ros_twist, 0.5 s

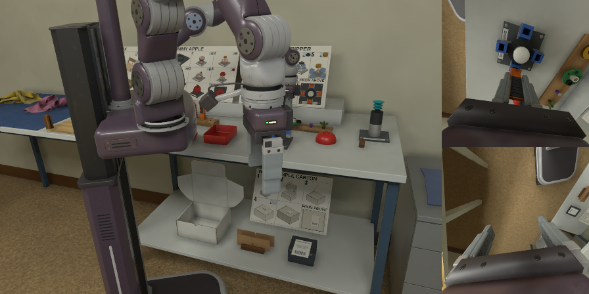R 238 -500 280, 0 0 -100, 0 100 0, 94. L 533 245 132, 0 1 -100, 43 90 0, 23. Base. Camera 102 -1018 557, 11 91 -39, 99 -14 -5

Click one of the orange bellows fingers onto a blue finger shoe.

right_twist: {linear: {x: 0.000, y: 0.000, z: 0.000}, angular: {x: 0.00, y: 0.00, z: 0.00}}
right_gripper: {position: 0.094}
left_twist: {linear: {x: 0.001, y: 0.001, z: -0.024}, angular: {x: 0.00, y: 0.00, z: 0.01}}
left_gripper: {position: 0.000}
cmd_vel: {linear: {x: 0.000, y: 0.000}, angular: {z: 0.000}}
